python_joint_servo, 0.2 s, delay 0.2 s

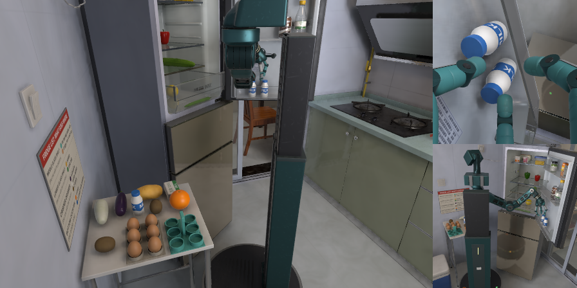R joints 90 58 77 -34 -89 -145, 1 -618 1205, -12 -23 -96, 71 66 -25, 46, tips 0 -31 153, 27 16 153, -27 16 153. Torso joints 767. Base. Camera 16 1031 1529, 14 -90 -42, -99 -14 -2
arm.servo_j([1.568, 1.009, 1.348, -0.588, -1.554, -2.539])
arm.gripper.move(0.046)
arm.move_thumb(0.000, -0.031, 0.153)
arm.move_index(0.027, 0.016, 0.153)
arm.move_middle(-0.027, 0.016, 0.153)
torso.move(0.767)
base.move(0.000, 0.000, 0.000)

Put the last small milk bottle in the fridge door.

arm.servo_j([1.413, 0.865, 1.590, -0.634, -1.726, -2.727])
arm.move_thumb(0.000, -0.030, 0.153)
arm.move_index(0.026, 0.015, 0.152)
